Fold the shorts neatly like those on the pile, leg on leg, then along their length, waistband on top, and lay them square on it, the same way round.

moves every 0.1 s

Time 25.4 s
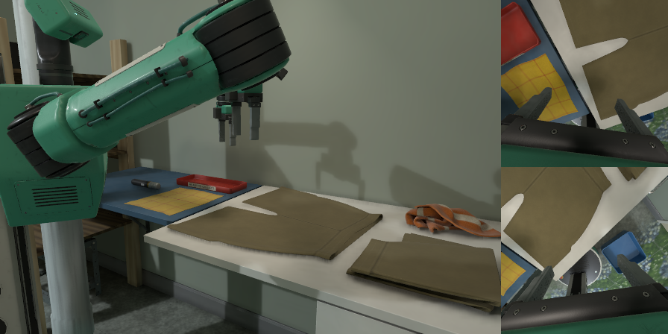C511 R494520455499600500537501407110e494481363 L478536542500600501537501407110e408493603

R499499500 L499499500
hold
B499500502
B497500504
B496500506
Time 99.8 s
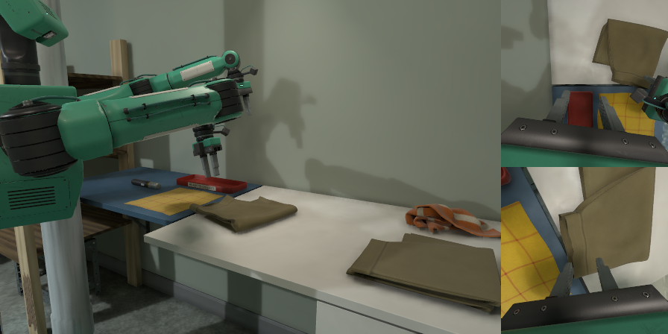C511 R464564542519597482569474432040e478499463 L492514585522597493432510428050e390490585

R501499496 L501499495500501500500 B501500502
R501499494500501500500e502499497 L502499492 B503499505
R501499492500502500500e503497495 L503499490500502500500 B504498508
R502499490500502500500 L505499487 B505498511
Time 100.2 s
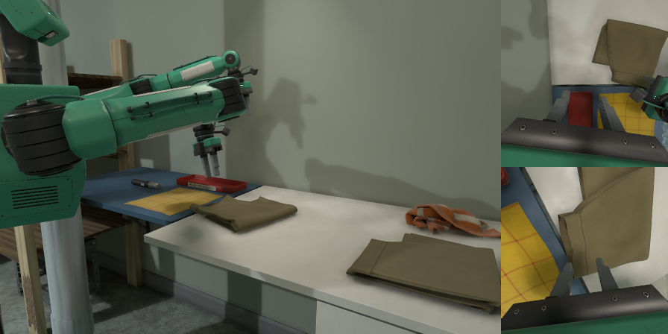C511 R464564542519596482568474432040e479498463 L493515584522597492431510428050e391490585

R502499487500502500500 L506499484500503500500 B506497513
R502499485500503500500 L506499482500503500500 B507497515
R502499483500504500500 L507499480500503500500 B508497517
R502499483500504500500 L508498479500504500500 B509497519
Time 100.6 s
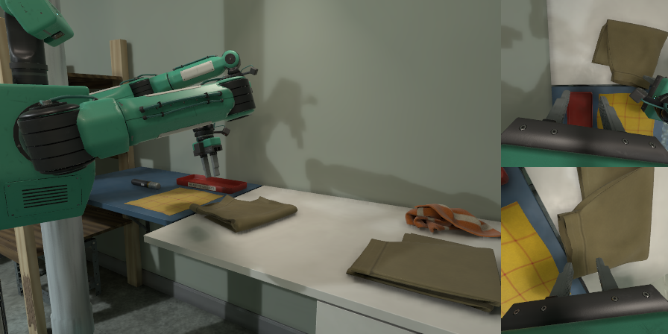C511 R464564542519596482568474432040e485497465 L493514584522597492431510428050e391490585

R502499482500504501500 L509499478500504500500e512497490 B509496520
R504499480500504501500 L509499476500504500500 B510496521
R504498479500505500500 L509498473501505500500 B511496522
R503499479500505500500 L510499474500505500500 B511495523
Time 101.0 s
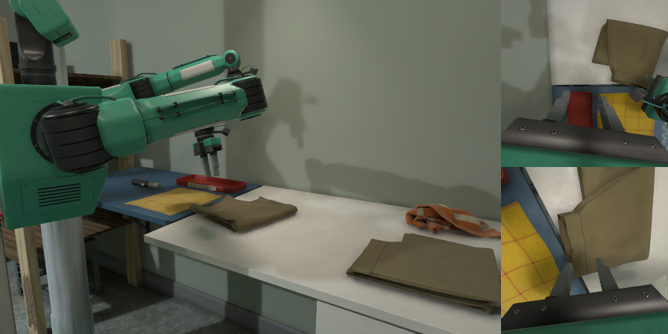C511 R464564542518597482568474432040e493497469 L493514584522597493431510428050e390489585

R503500480500504500500e509496486 L510500475500504500500 B510495523
R503499479500504500500 L509499474500504500500 B511496523
R503498479500505500500 L509498474500505500500 B511496522
R503499481500505500500 L509499477500505500500 B510496521
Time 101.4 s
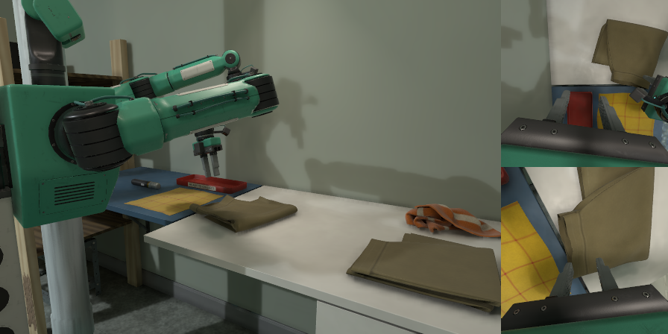C511 R464564542518597482568474432040e501495473 L493515584522597493431510428050e391489585

R503499482500504500500 L509499477500504500500 B509496521
R502499482500504500500 L507498478500504500500e510497492 B509496519
R501499484500504500500 L506499481500503500500 B508496517
R502499486500503500500 L507499482500503500500 B507497516
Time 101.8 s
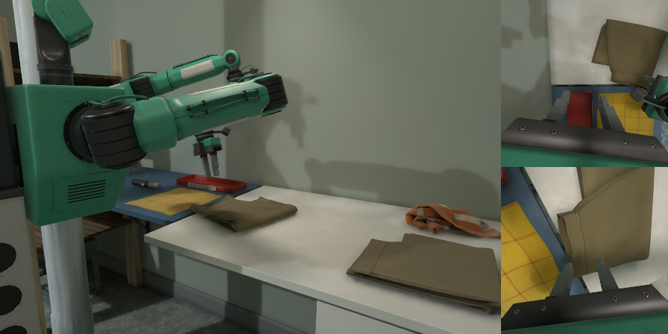C511 R464564541518597482568474431040e507494477 L493514583522597493431510428050e390488585

R502499488500502500500 L506500485500503500500 B506498514
R501499490500502500500 L503499488 B506498511
R500499493500502500500 L502499490500502500500 B505498508
R501499495 L502499493 B503499506
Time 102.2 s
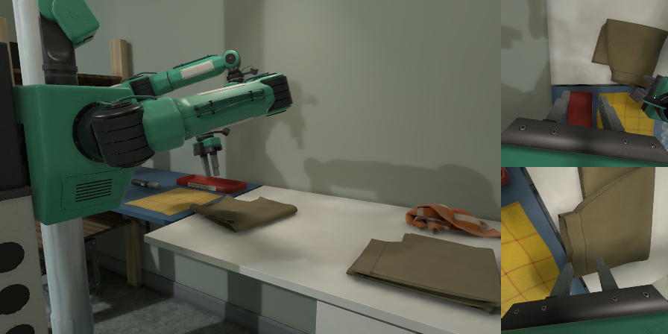C511 R464564542518597482568474432040e511494480 L493515584521597493431510428050e390488585

R501499496 L501499496
R499499498
hold
L499499499
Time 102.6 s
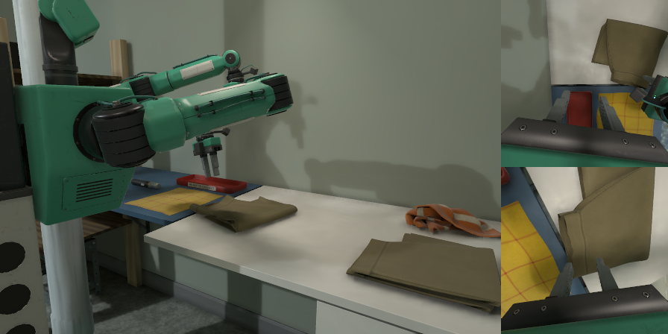C511 R464564542518597482569474432040e511494480 L493514584522597493431510428050e390488585

hold
hold
hold
R509499492503500503503
R519500484506500506507
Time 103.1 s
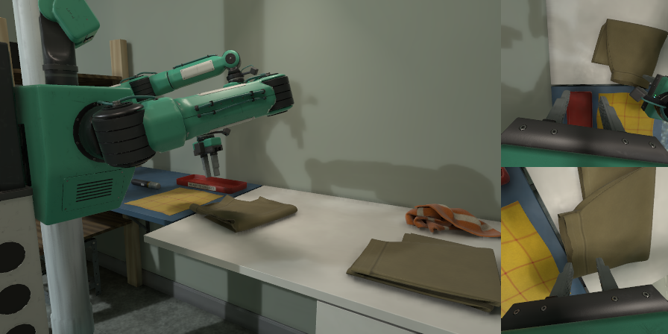C511 R465564541517597484569476431042e513495478 L492514584522597492431510428050e390488585

R525501479508500508500
R526501478509500509504
R528502477510500510500
R529502476510500511505e523515439
